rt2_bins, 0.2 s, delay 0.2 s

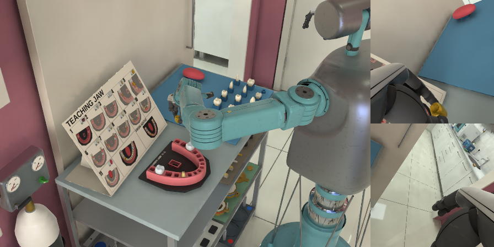R 400 -330 272, 0 0 -100, 98 -20 0, 96, tips 15 -12 123, 21 106 124, 4 106 125. L 499 343 106, 1 0 -100, -98 21 -1, 10, tips 15 -28 124, 16 -61 126, 6 -44 66. Base. Camera -495 1203 1133, 58 -52 -63, -67 -75 1

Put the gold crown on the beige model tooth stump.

0 128 128 128 128 128 128 0 128 128 128 128 128 128 128 128 128 97 151 128 129 128 109 255 128 128 128 128 128 128 128 128 128 128 128 128
